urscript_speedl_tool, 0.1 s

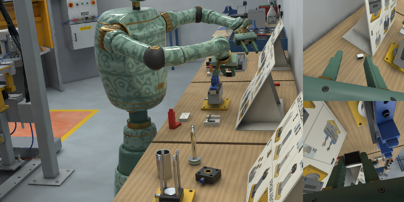R 315 446 1864, 28 71 64, -92 0 40, 29. L 478 406 2133, 16 55 -82, -98 0 -19, 42. Base. Camera 610, -2 28 96, 100 9 0

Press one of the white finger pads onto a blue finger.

speedl(in_tool([-0.131, 0.158, 0.038, -0.30, -0.10, -0.27]), a=5) # right
rq_move(210) # right
speedl(in_tool([0.000, 0.000, 0.000, 0.00, 0.00, 0.00]), a=5) # left
rq_move(156) # left
set_base([0.000, 0.000, 0.00])
